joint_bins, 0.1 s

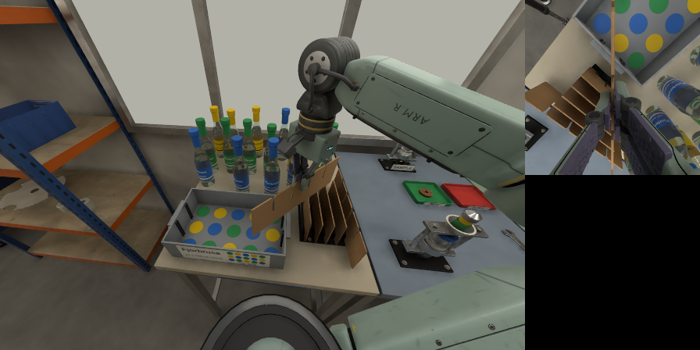R joints 79 114 -58 119 -52 103 -83, 552 -55 206, -1 1 -100, 72 70 0, 2. Torso joints 610. Base. Head 6 42. Camera 239 9 506, 74 8 -67, 11 -99 0

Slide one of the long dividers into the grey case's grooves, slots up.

121 132 127 129 131 123 149 1 129 128 128 128 128 128
